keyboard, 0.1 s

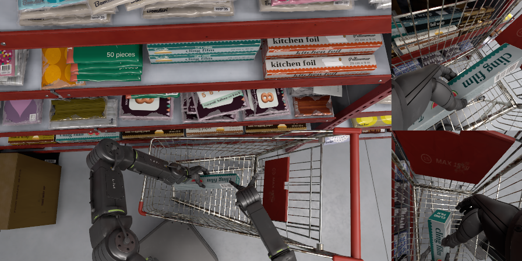R 165 1231 76, -44 77 47, 61 64 -47, 70, tips 13 -2 105, 18 81 105, 3 81 105, -10 81 102, -24 82 89. L 39 1324 110, 54 63 -56, -28 -49 -83, 42, tips 12 -15 104, 21 -69 105, 5 -69 105, -9 -36 47, -18 -35 42. Camera 1986, 0 97 25, 100 0 0

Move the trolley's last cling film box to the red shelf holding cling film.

R> a5 f11 w6 k1 j1 x1 L> x15 thumb 0 1 0
